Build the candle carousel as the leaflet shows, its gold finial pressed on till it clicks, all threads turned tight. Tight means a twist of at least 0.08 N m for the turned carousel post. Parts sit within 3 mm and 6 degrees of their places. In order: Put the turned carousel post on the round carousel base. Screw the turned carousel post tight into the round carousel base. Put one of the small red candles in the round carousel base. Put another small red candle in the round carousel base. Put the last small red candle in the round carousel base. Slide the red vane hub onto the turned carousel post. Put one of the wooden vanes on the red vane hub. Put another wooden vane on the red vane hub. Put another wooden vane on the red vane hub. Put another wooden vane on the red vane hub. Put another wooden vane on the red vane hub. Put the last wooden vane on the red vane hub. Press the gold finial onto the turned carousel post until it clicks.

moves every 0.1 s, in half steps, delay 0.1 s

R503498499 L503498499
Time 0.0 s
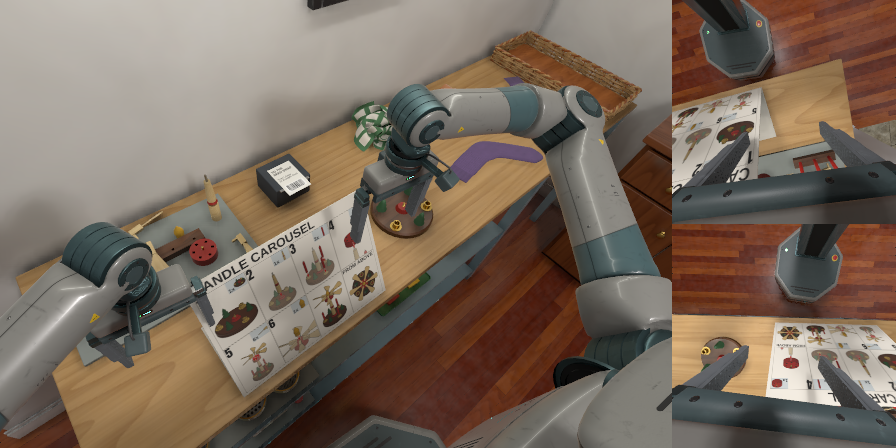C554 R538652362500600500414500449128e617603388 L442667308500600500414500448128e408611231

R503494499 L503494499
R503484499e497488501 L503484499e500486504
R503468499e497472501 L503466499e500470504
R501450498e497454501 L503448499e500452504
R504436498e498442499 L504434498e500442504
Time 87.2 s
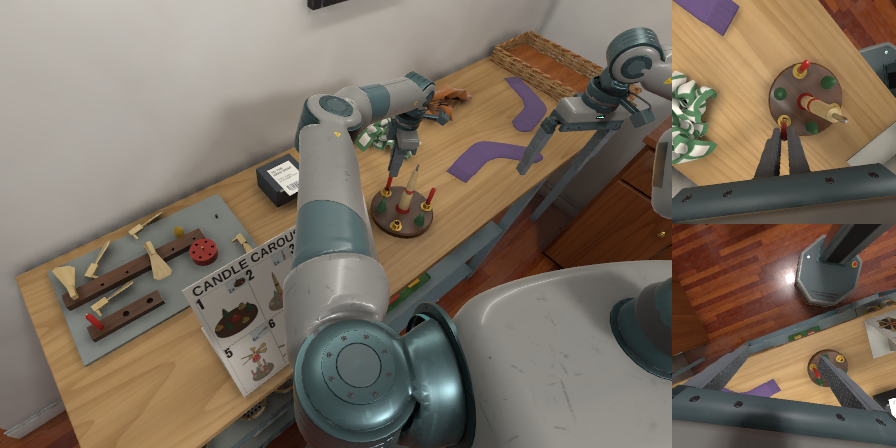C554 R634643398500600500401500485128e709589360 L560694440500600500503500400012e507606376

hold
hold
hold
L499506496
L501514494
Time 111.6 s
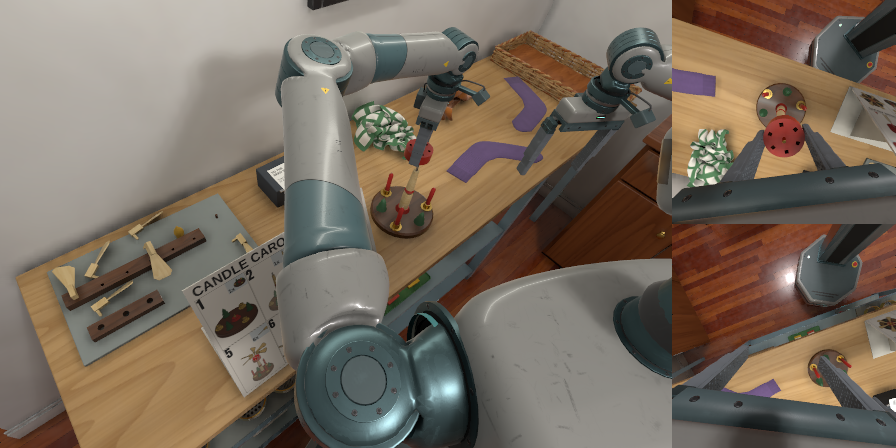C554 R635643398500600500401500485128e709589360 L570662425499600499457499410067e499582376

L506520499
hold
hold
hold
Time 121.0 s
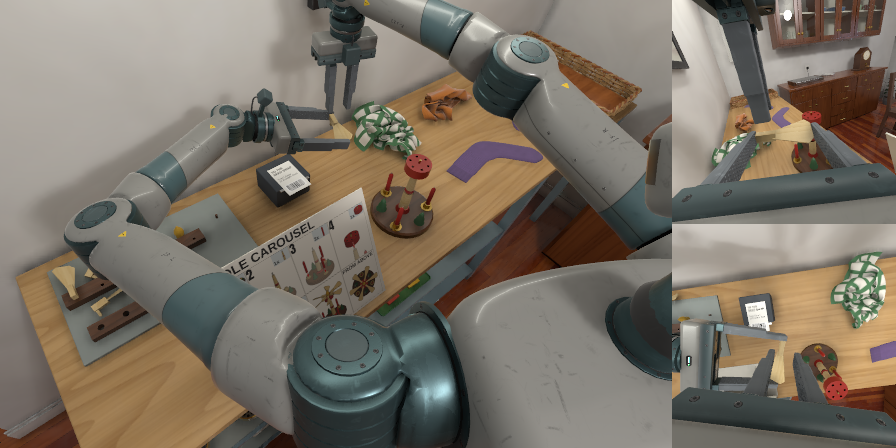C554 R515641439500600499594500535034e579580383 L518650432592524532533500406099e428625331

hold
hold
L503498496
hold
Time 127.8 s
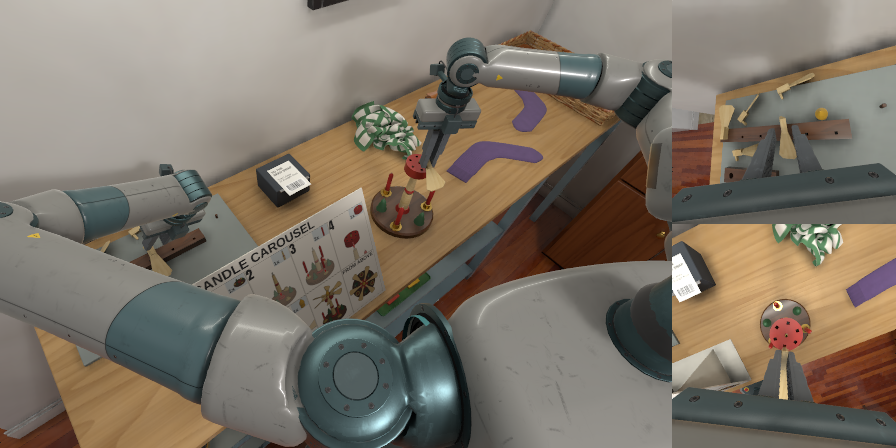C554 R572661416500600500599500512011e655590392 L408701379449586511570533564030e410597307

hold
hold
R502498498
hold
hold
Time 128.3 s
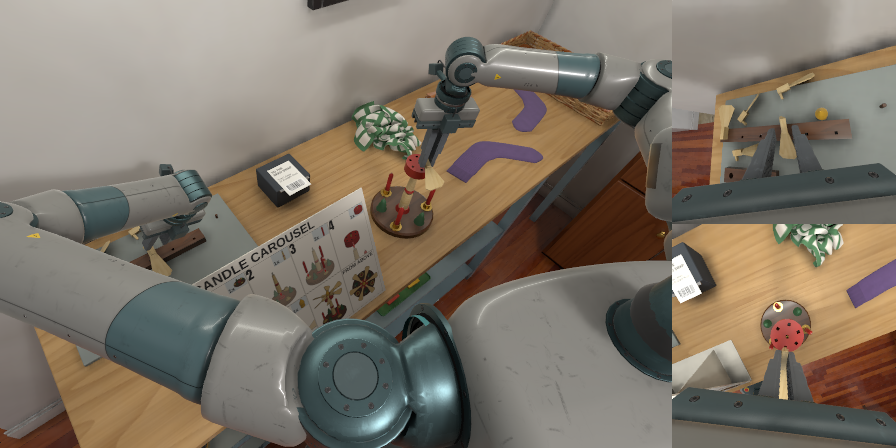C554 R572661417500600500599500512011e654590392 L408701379449586511570533564030e410597307

R504508499 L494510501501500504500
R504518499498502500500 L485522504503498508500
R504526499 L481532506
R502524498 L479532505
R503518496500500500500 L479532503
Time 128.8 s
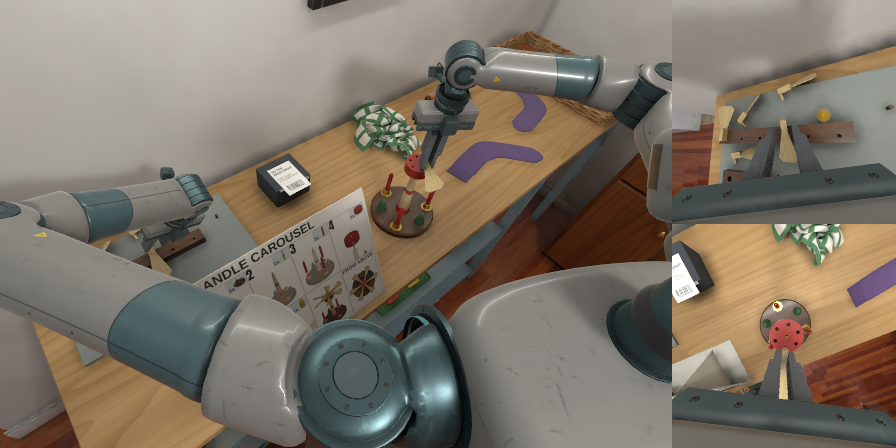C554 R572663417500600499599500511011e654591393 L406704380447584511568535564030e410599309

L482526502
L488518500
hold
hold
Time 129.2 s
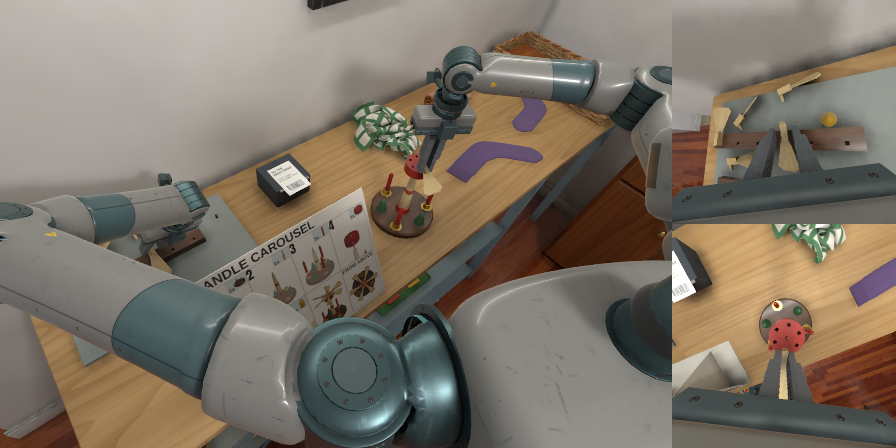C554 R572666417500600499599500511011e654592393 L403709380446584511568535565030e411601310

L502498500500500500470
hold
L502498498
hold
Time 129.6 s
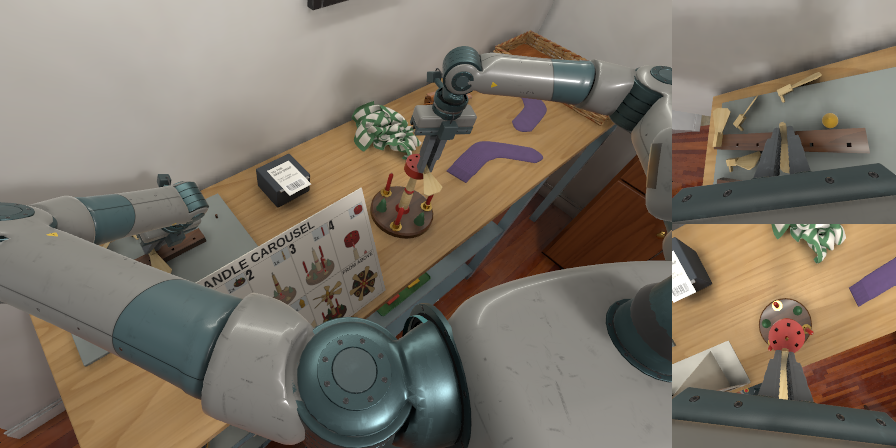C554 R572666417500600499599500511011e654592393 L402709380446584511568535565011e411602310

hold
hold
R502506498
R502512498500500500510
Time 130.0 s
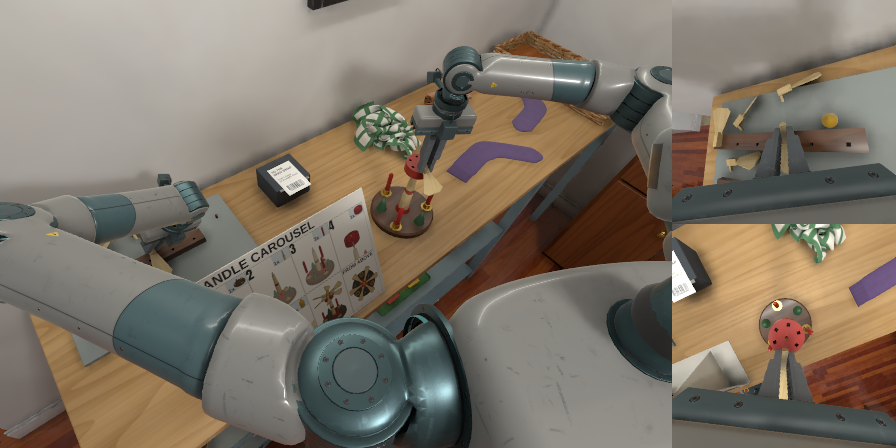C554 R572666417500600499599500511011e654592393 L402709380446584511568535564011e411602310

R502514498500500500508
hold
R502502498
R502496498
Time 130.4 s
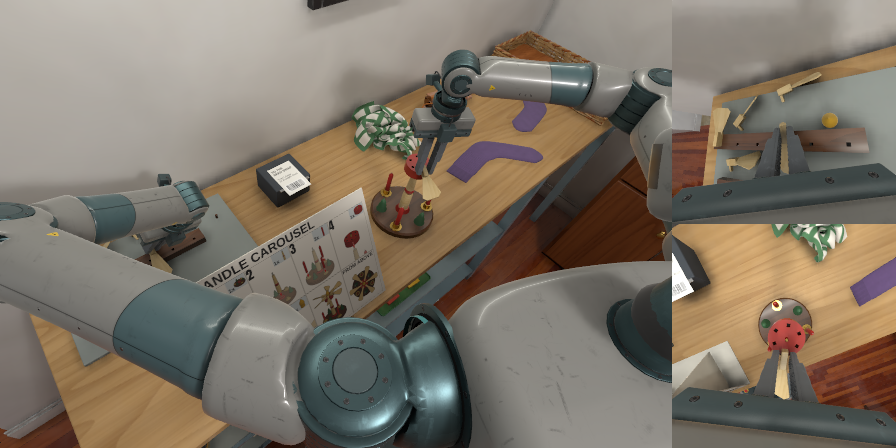C554 R572668417500600499599500511019e654594393 L402709380446584511568535564011e411602310

R502480498
R504460497
R515442494e508462497
R532436486e527458492
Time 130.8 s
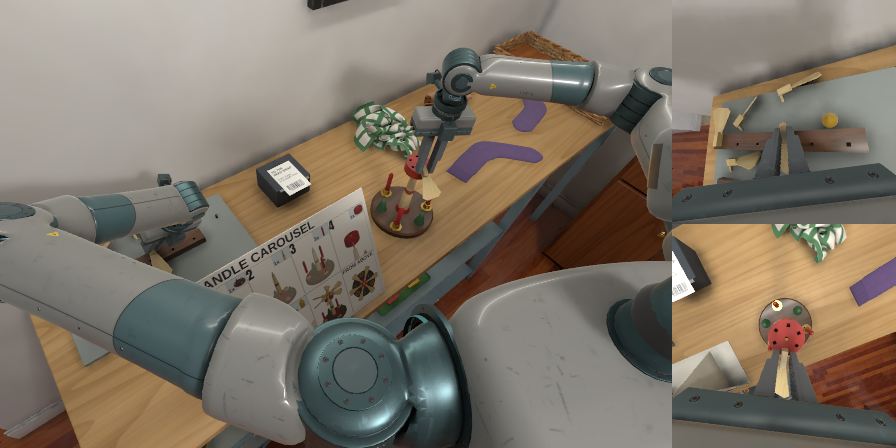C554 R572666417500600499599500511019e654593393 L402709380446584511568535564011e411602310

R566446472
R598460459
R626470448
R639474444
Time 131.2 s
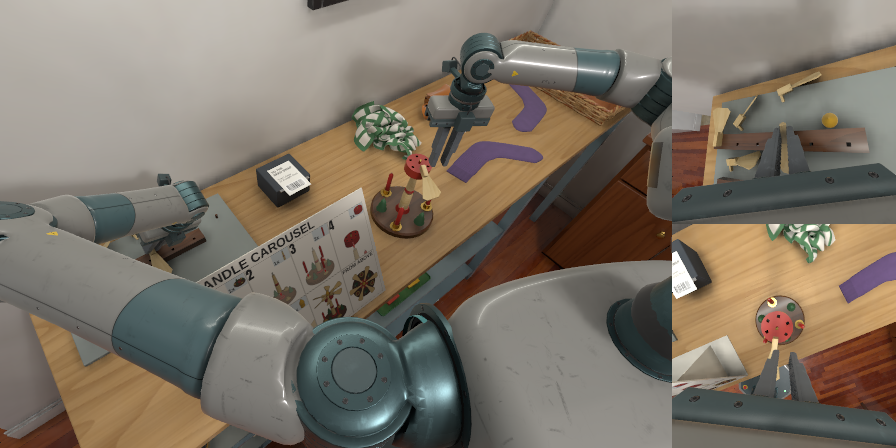C554 R580657413500600500599500511019e662587390 L402709380447584511568535564011e411601310

R643476442
R643478440
R641478442
R637480443e620494415
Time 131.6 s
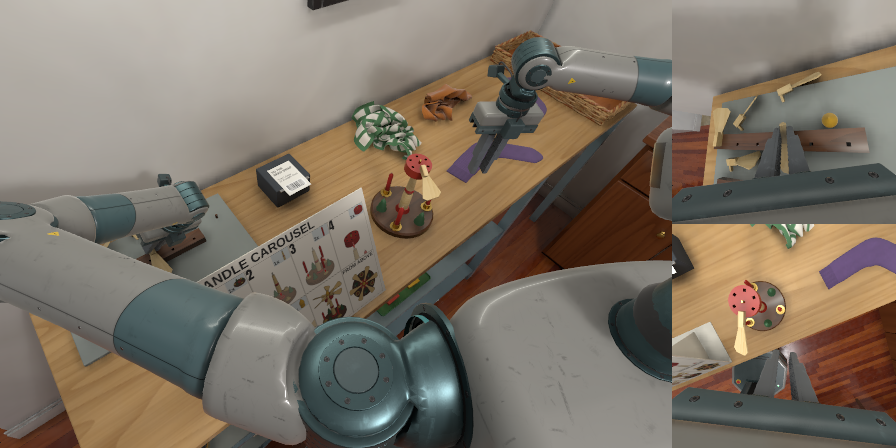C554 R602653405500600500599500511019e684586380 L402709380446584511568535564011e411601310

R615482453
R588486461
R554492475
hold
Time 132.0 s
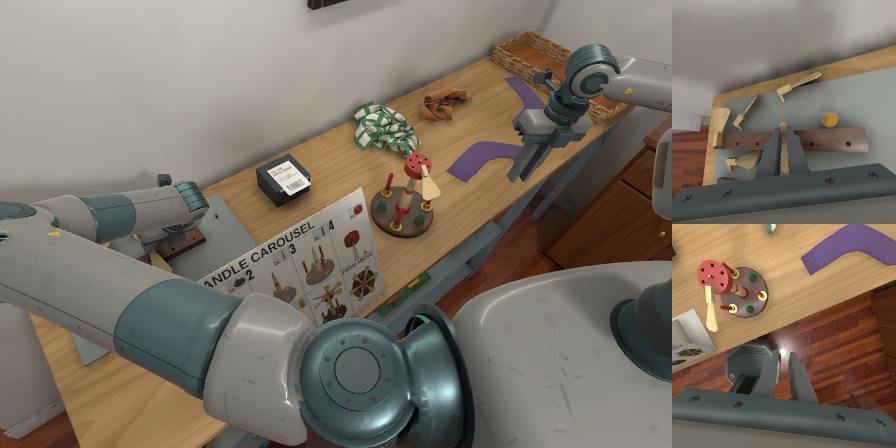C554 R621650397500600500599500511019e701585367 L403709380446584511568535565011e411601310

hold
hold
hold
L510480497
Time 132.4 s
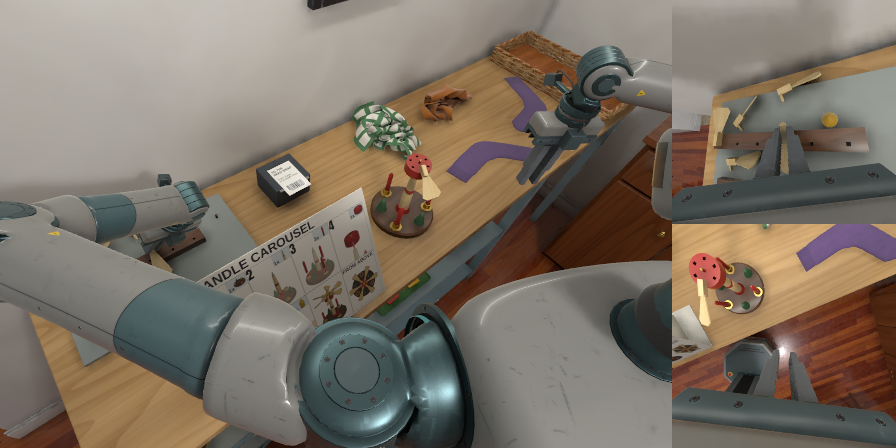C554 R624650395500600499599500511019e703585365 L403709380446584511568535564011e411601310

L521458495
L527422493
L533396498e492456485
L561390512501496496500e501454508
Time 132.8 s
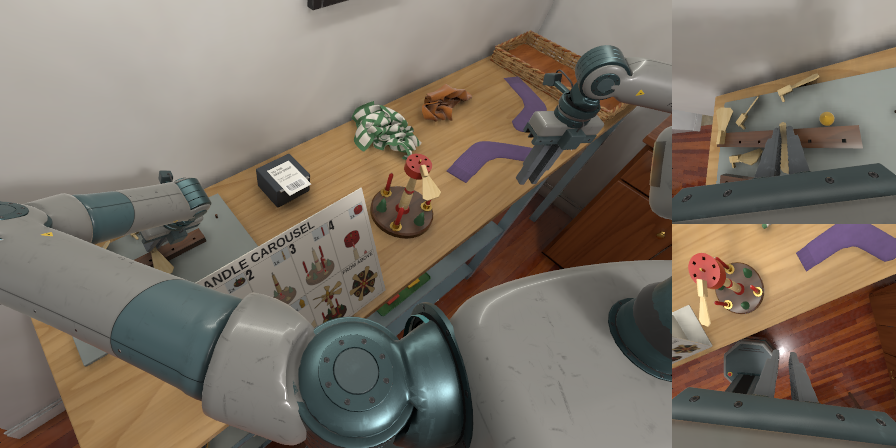C554 R624650396500600499599500511019e703585365 L405704380446584512568535564011e410600309

L595400529501492492500e515456538
L627420543500490488500e529466570
L645434549500488486500e541472590
L652442554500488484500e549476599
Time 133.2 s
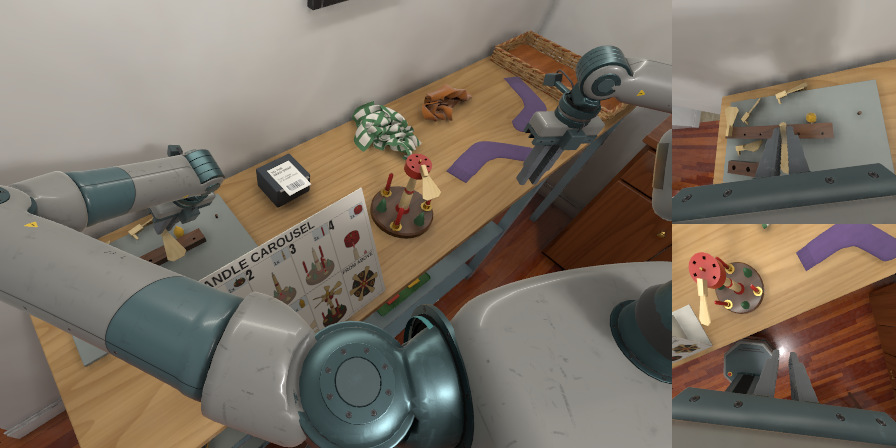C554 R624650395500600499599500511019e703585365 L417689383449585511567532567011e411593311

L654446553500488484500e555476600
L656448553502488484500e563478603
L656446553502488484500e566478599
L656446555502488482500e573480601
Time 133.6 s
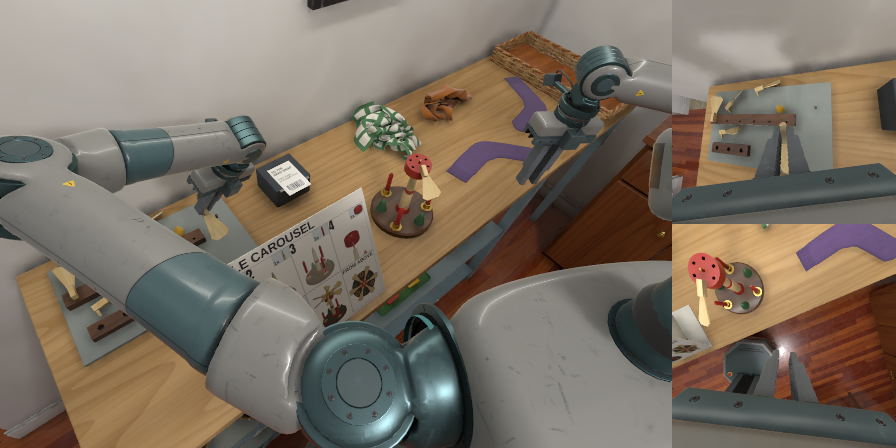C554 R624650396500600499599500511019e703585365 L438681391455589508566527571011e419589326

L656448555500488482500e574482595
L656450555500488482500e579482591
R500498498 L656448555502488482500e583482588
L656448555502488482500e588482584
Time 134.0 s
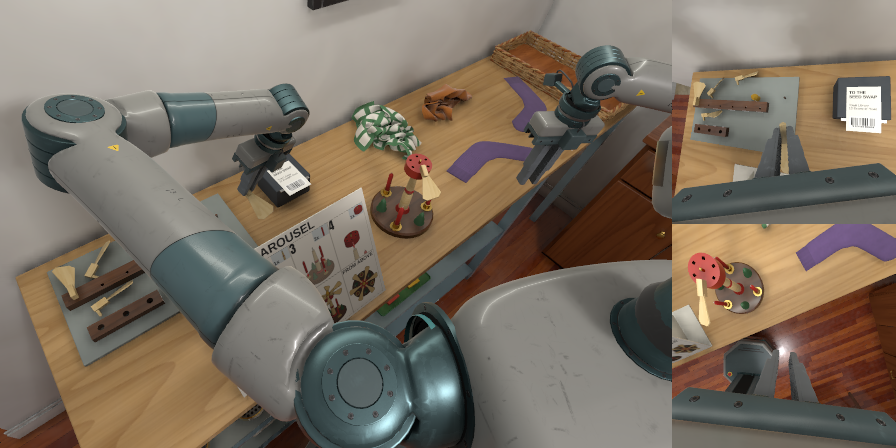C554 R624650396500600499599500511019e703585365 L466672401464593506562520576011e431585341

L656446555502488484500e596480583
L654446555502488484500
L654446555502488484500
L654448553502488482500
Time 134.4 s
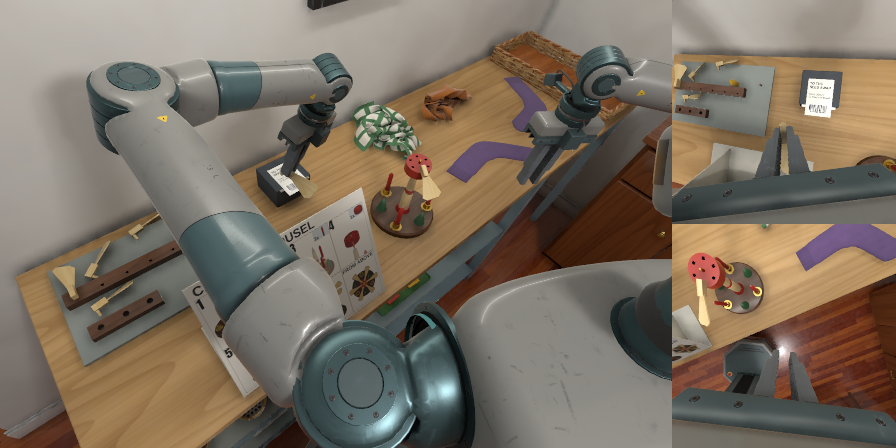C554 R624650396500600499599500511019e703585365 L490664410471596504559514580011e445582354

L657450551502488482500
L660456543502488482500
L665462534502488482500
L669474520500486484500
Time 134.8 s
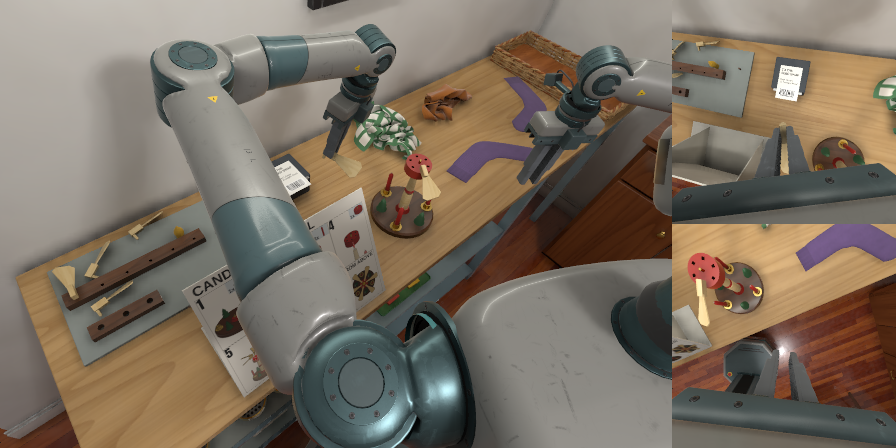C554 R624650396500600499599500511019e703585365 L515656419480598503554508584011e462580364

L670482510500486484500
L671488500500486484500
L672492499500488484500e617506532
L672492497498488482500
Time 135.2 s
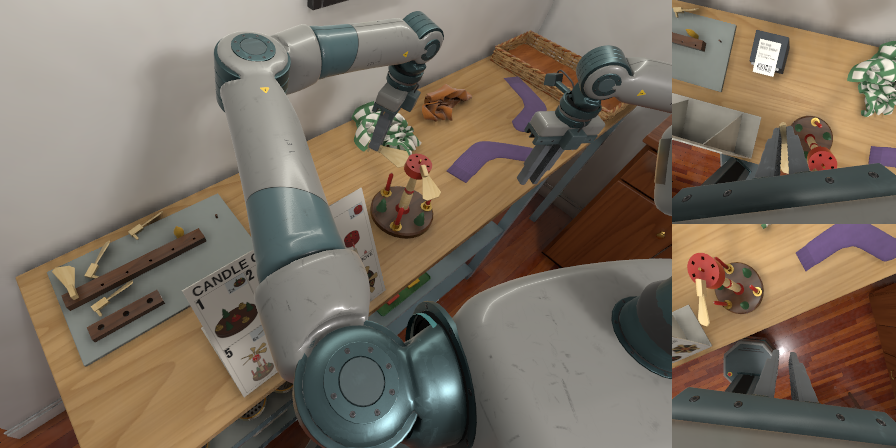C554 R625650396500600499599500511019e703585365 L543653422488599502548504588011e480580372

L668494496498488484500
L650506496500488486500
L624522496500490488500
L581540497
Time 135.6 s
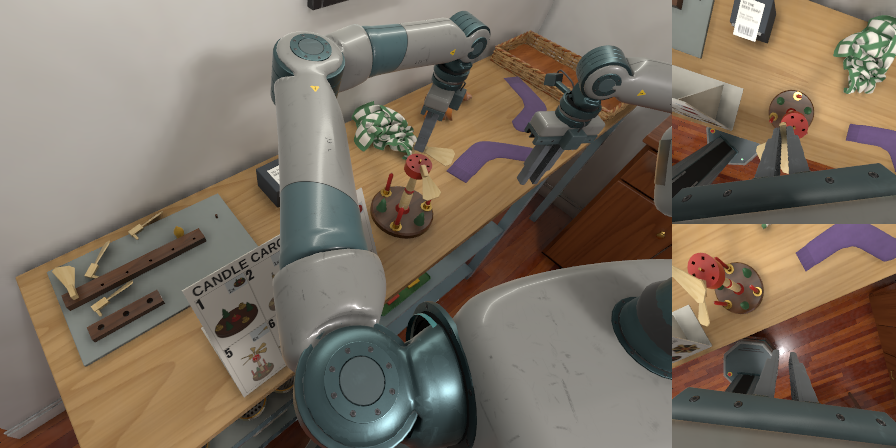C554 R625650396500600499599500511019e703585365 L569652421496600500542502591011e499581376

L543548496
L515540496
hold
hold
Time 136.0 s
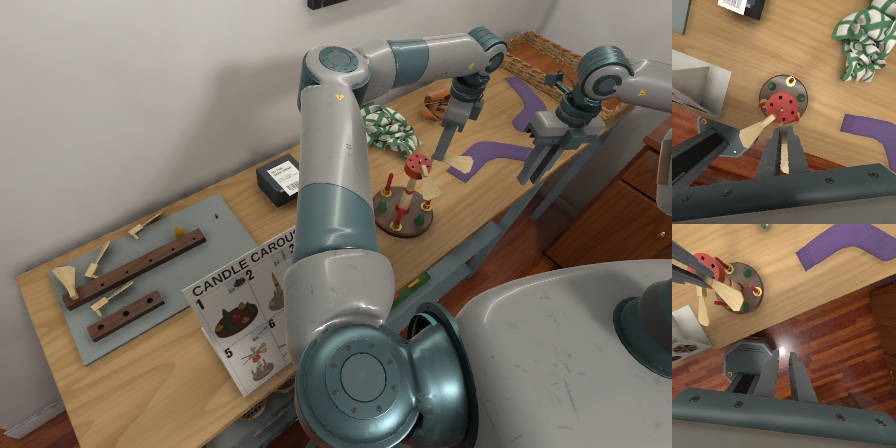C554 R624650396500600499599500511019e703585365 L580659421500600500540500592011e507586377

hold
hold
hold
hold
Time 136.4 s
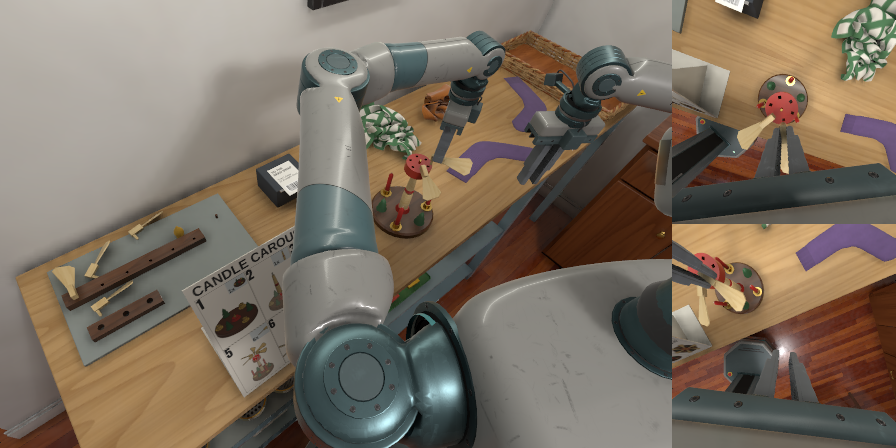C554 R624650396500600499599500511019e703585365 L580660421500600500540500592011e507587377

hold
L494498497
L492498497
hold
hold
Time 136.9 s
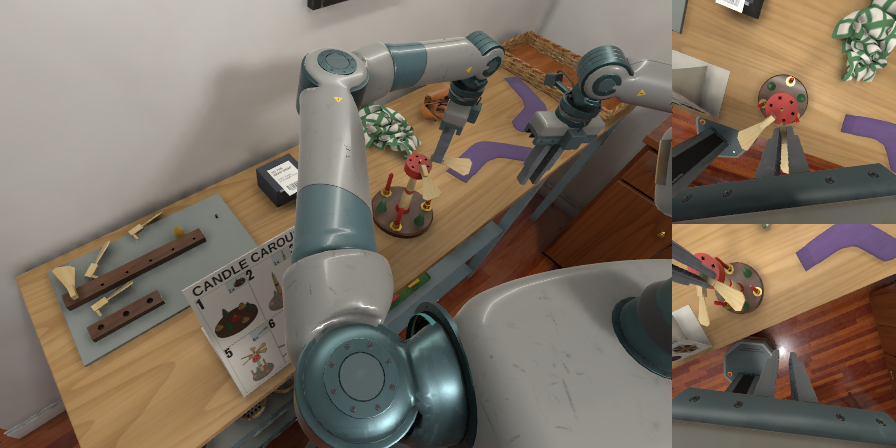C554 R624650396500600499599500511019e703585365 L580660421500600500540500592011e507587377

hold
hold
L498506498505498507500
L498514500511498511500
L498522500511498511500
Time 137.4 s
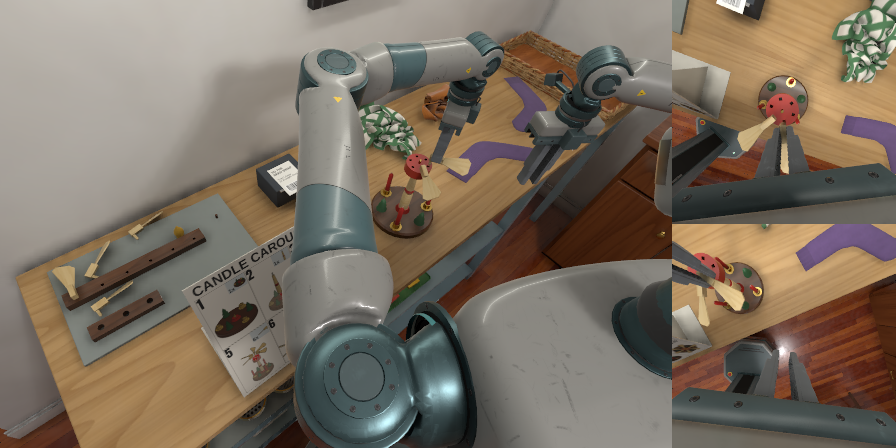C554 R624650396500600499599500511019e703585365 L579661421499600501539500592011e506587377

L498522500
L498516498
L498510498
hold
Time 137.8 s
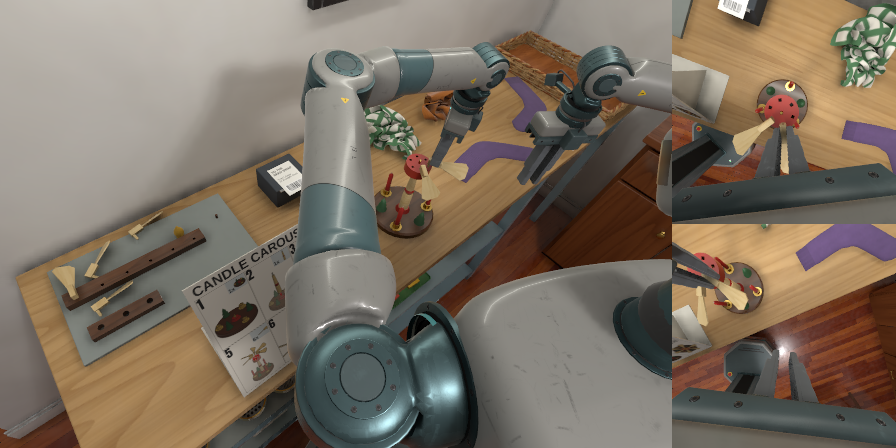C554 R625650396500600499599500511019e703585365 L579664421494600505539498592011e509587377

hold
hold
L499498496500500502500
hold
L498502498
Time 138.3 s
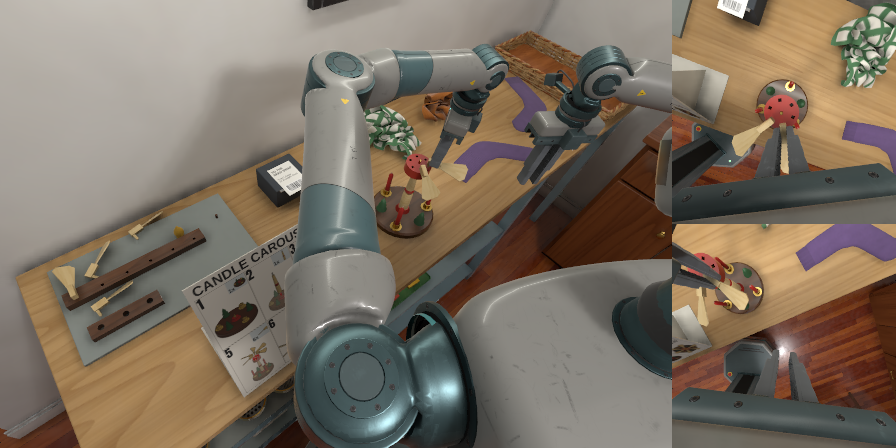C554 R624650396500600499599500511019e703585365 L579665421494600505539498592011e509588377

L498508498
L496512497500500500510
L497510496500500498508
hold
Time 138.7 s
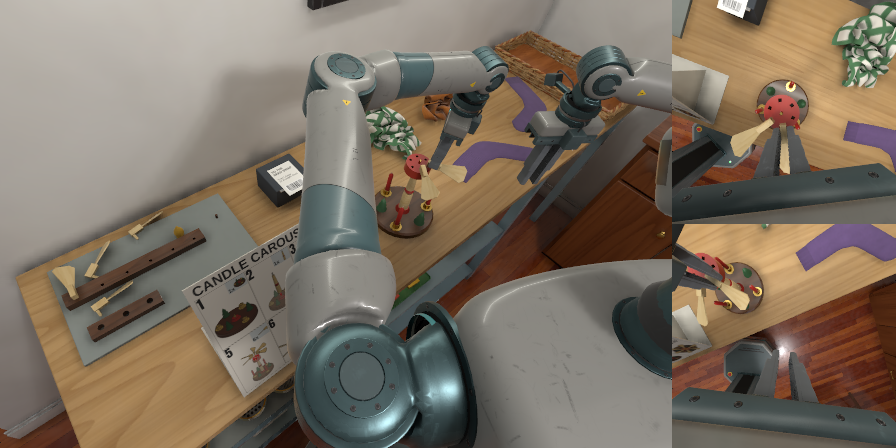C554 R624650396500600499599500511019e703585365 L579666421493600504539499592020e510588377

hold
L498498498500500500500
hold
hold
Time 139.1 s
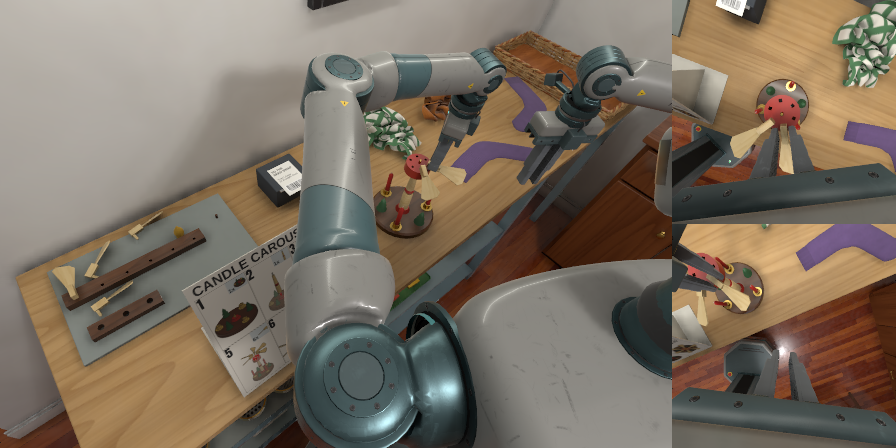C554 R624650396500600499599500511019e703585365 L579667421494600504539498592019e509589377

hold
hold
L499472496
L490448497500500500540
L458426496500502498540
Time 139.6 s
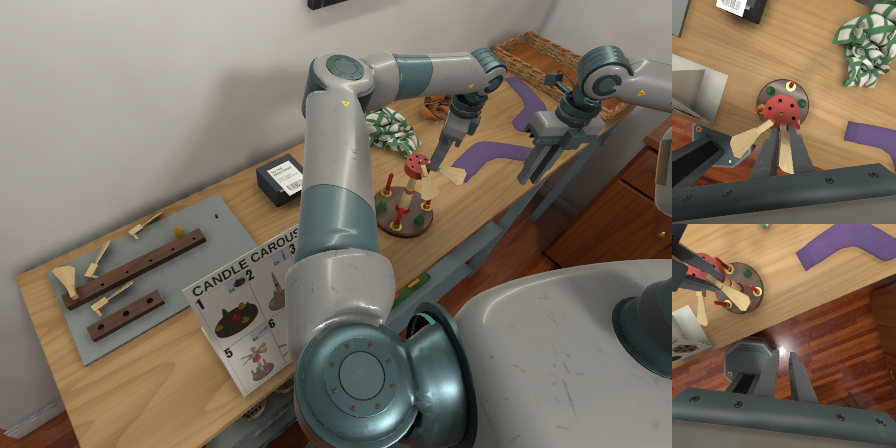C554 R624650396500600499599500511019e703585365 L579666421494600504539499592019e509589377

L418428497500504498540
L373446497500506498540
L345470498500508498540
L329488498500510498521
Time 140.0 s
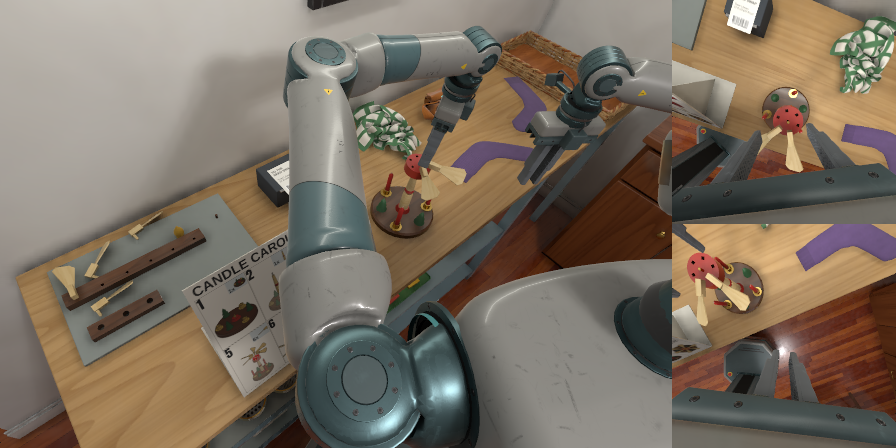C554 R625650396500600499599500511019e703585365 L570656421495600505540498592097e499582376

L325498497500510498500
L325502493500510498500
L326506489500510498500
L328512477500510498500
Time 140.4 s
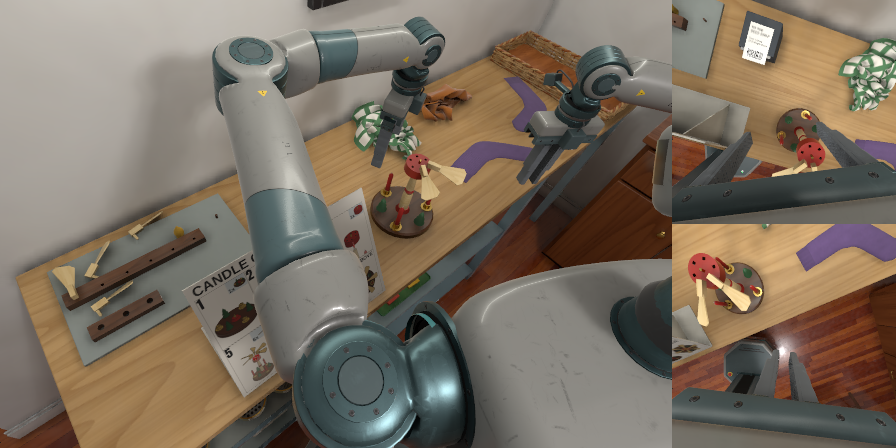C554 R624650396500600499599500511019e703585365 L543655422497600506545497589118e474582370

L329520465500510498500
L333530448500510498500
L339536434500510498500e369524408
L345542423500508498500e376522401
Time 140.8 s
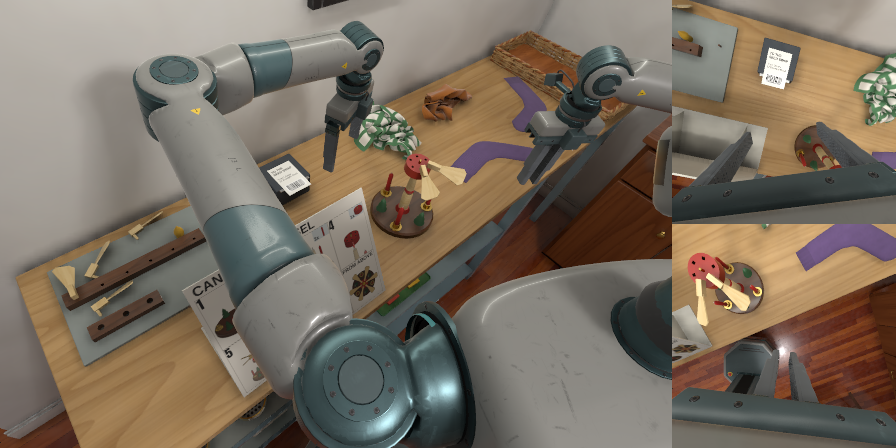C554 R624650396500600499599500511019e703585365 L516657418498600506550495586118e451584359

L350544418500508498500
L352546416498508498500
L352546416500510498500
L352546416500510498500
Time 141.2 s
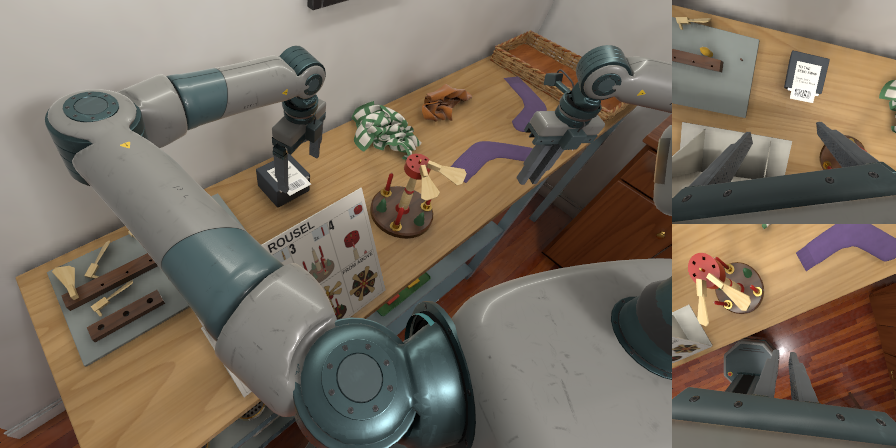C554 R624650395500600499599500511019e703585365 L491665406500600507554494584118e431588342

L352546416500510498500
L352544416500510498500e423522369
L354544416500510498500e435520368
L354546416500510498500e443516367
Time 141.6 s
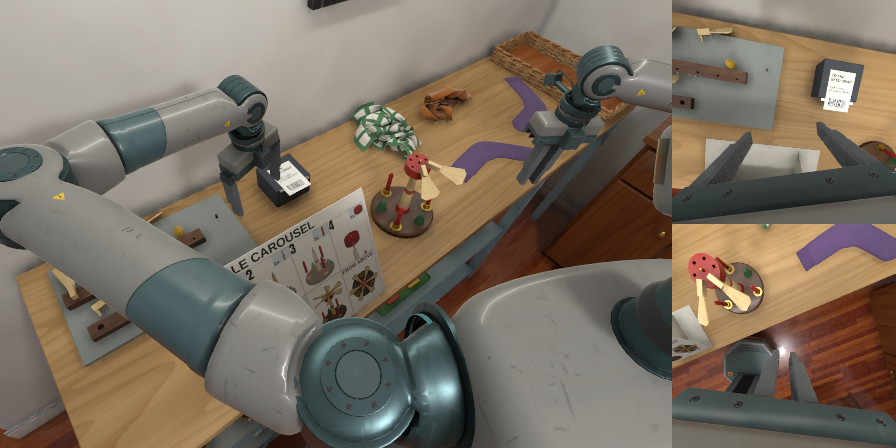C554 R624650395500600499599500511019e703585365 L468672394502600507559493581118e416593321

L353546418500510498500e454516375
L353546418500508498500e462516376
L352546416500508498500e469512381
L354546416500510498500
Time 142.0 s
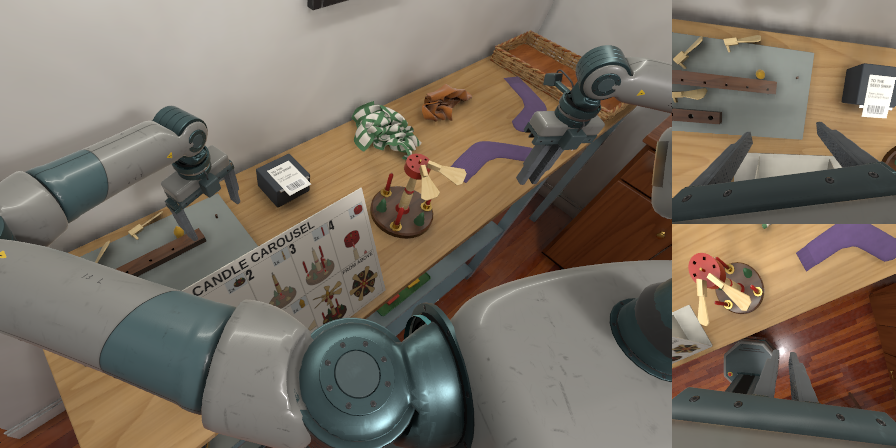C554 R624650395500600499599500511019e703585365 L444680381504600507563492577118e407595299

L352544416502510498500
L354544416502510498500
L353544418502508498500
L354544416500508498500
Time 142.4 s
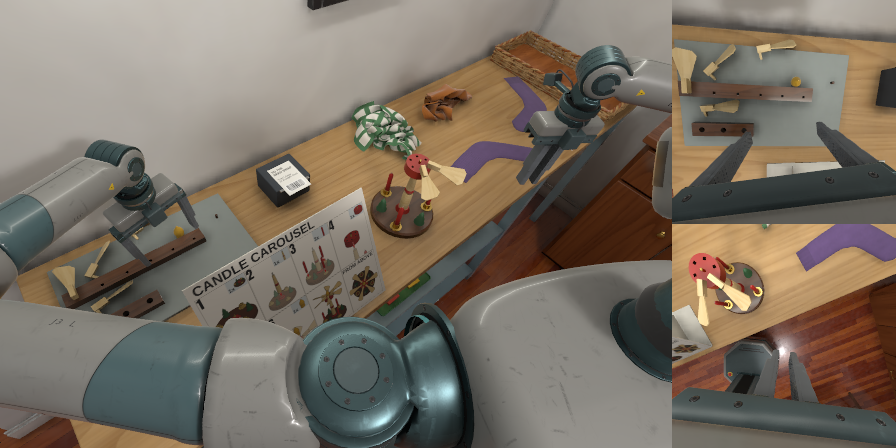C554 R624650395500600499599500511019e703585365 L423686370506600508566490574118e404597282

L353546418500510500500
L363550423502510500500
L380558432502508500500
L417566453
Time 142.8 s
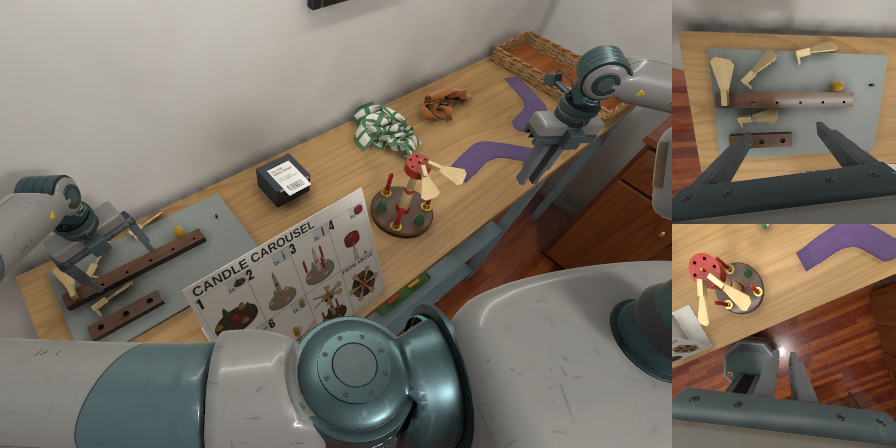C554 R624650395500600499599500511019e703585365 L397695356508599508571489570118e403598271

L455566474
L483550490
hold
hold
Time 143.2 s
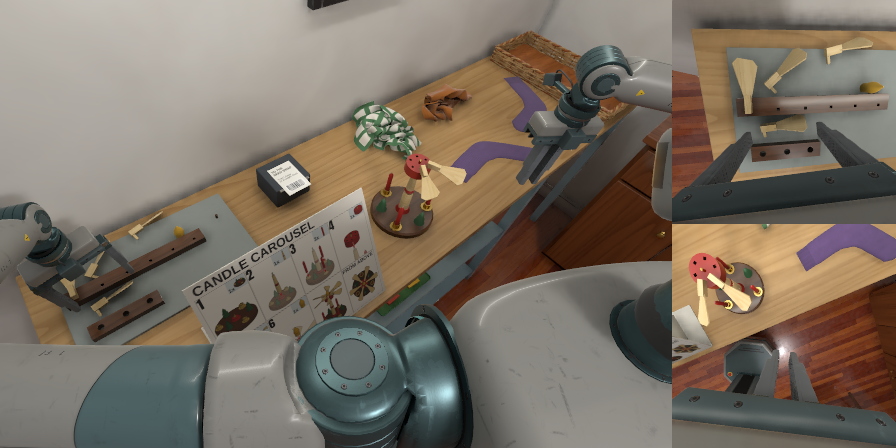C554 R624650395500600499599500511019e703585365 L387705350509599508572488568118e403600271

hold
hold
hold
hold
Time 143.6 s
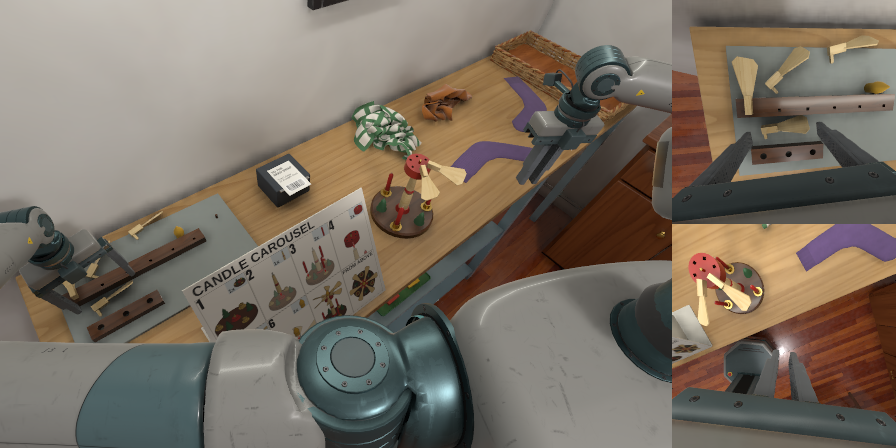C554 R624650395500600499599500511019e703585365 L386707350508599508572489569118e403600272

hold
L506496501
L508496501
hold
hold
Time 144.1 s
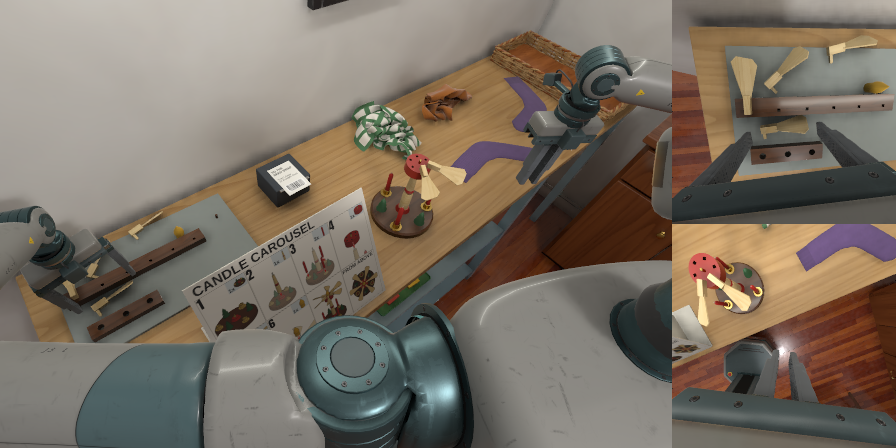C554 R624650395500600499599500511019e703585365 L387707350508599508572489569118e403600272

hold
L502510500500500498500
L502524502
L501536504502500498500
L503538504e500508530
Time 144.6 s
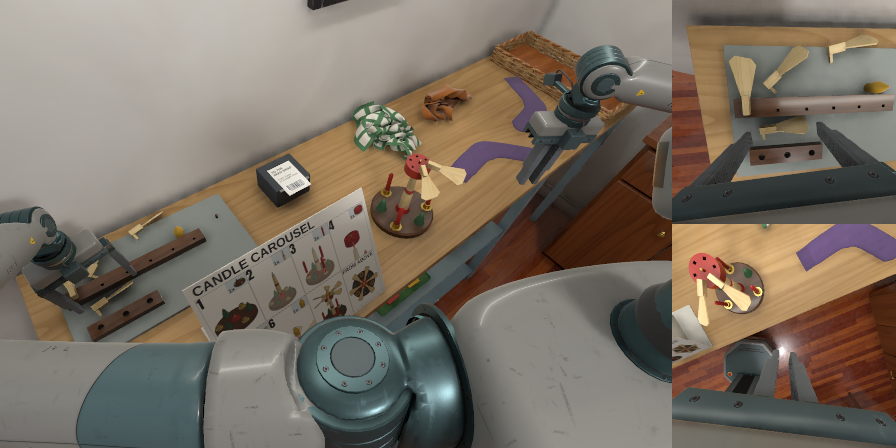C554 R624650395500600499599500511019e703585365 L387708350509599508572488569118e403601273

L504536503e503506525
L504532503
L504522501
hold
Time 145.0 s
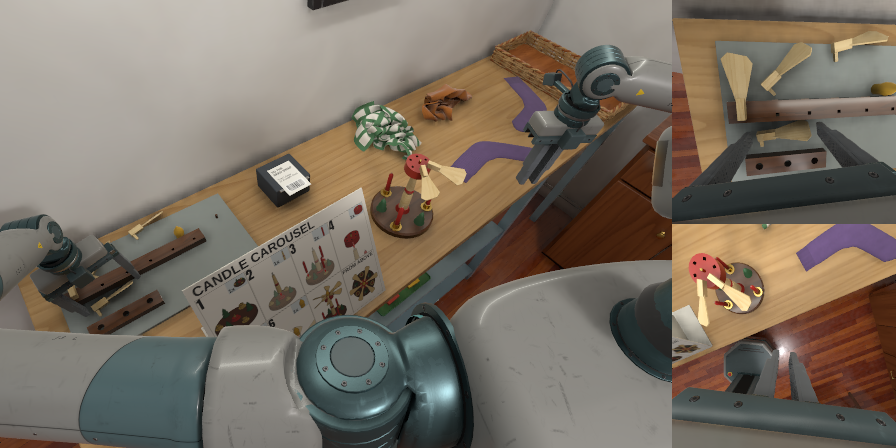C554 R624650396500600499599500511019e703584365 L387714351509599509572487569118e404602276

hold
L502498498500500500477
hold
hold
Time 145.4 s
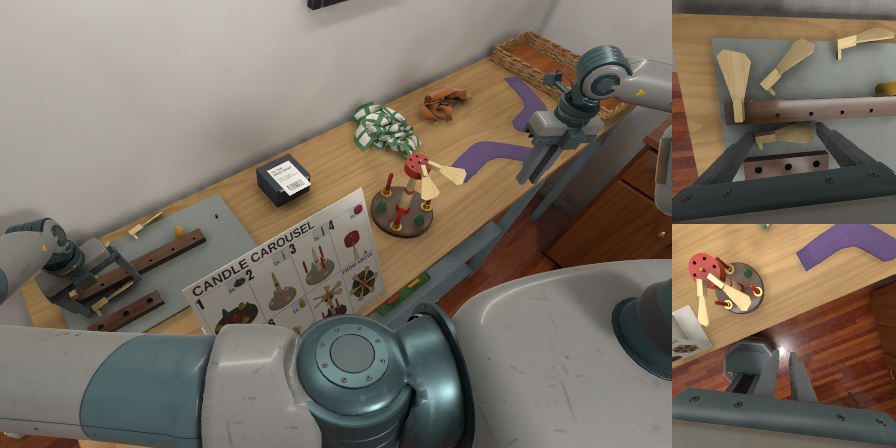C554 R624650395500600499599500511019e703584365 L387716351509599509572487568100e404603277

L502496498
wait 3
R481496506500498500515 L501476496
R453494516500496500500 L499452496
R413490531500494500500 L497418496
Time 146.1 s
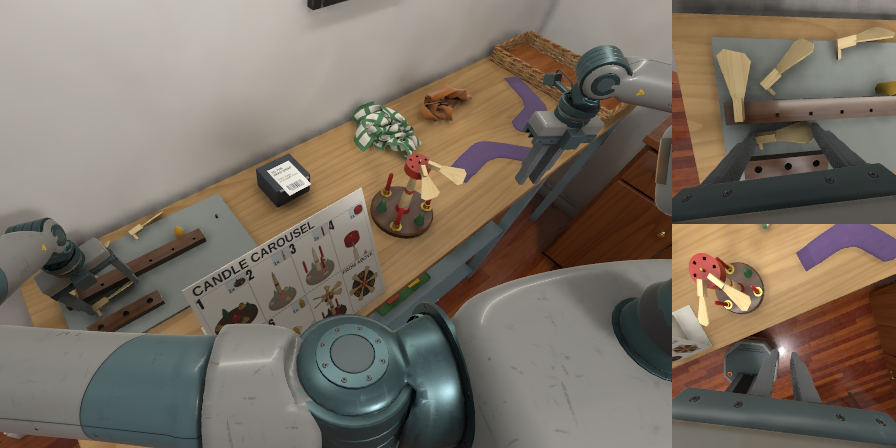C554 R624650396500600499599500511034e703584365 L387716351509599509572487568099e404603277

R381486543502492500500 L502394498500502498500
R358484552502492500500 L525378511505512495500
R348482554502492500500 L555376529511524489500
R343482556502492500500 L592396553518538482500
